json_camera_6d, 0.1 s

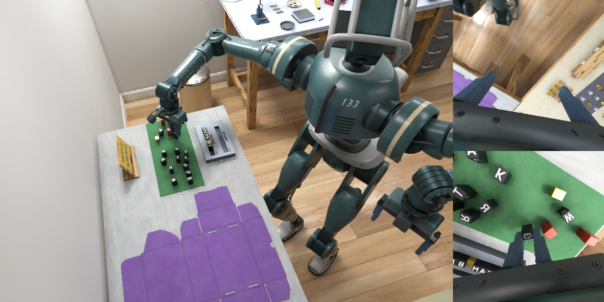R -201 -75 1359, 4 64 77, -83 -41 38, 17. L 418 199 840, 4 64 77, 66 56 -50, 110. Base. Camera 1031, -4 -64 -77
{"right": {"position": [-0.201, -0.075, 1.359], "rotation": [-0.556, 0.655, -0.512, -0.830, -0.407, 0.381], "gripper": 0.017}, "left": {"position": [0.418, 0.199, 0.840], "rotation": [0.752, -0.527, 0.397, 0.658, 0.562, -0.501], "gripper": 0.110}, "base": [0.000, 0.000, 0.000]}

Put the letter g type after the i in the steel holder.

{"right": {"position": [-0.202, -0.091, 1.338], "rotation": [-0.556, 0.655, -0.511, -0.830, -0.407, 0.382], "gripper": 0.009}, "left": {"position": [0.418, 0.199, 0.840], "rotation": [0.752, -0.527, 0.397, 0.658, 0.562, -0.501], "gripper": 0.110}, "base": [0.000, 0.000, 0.000]}
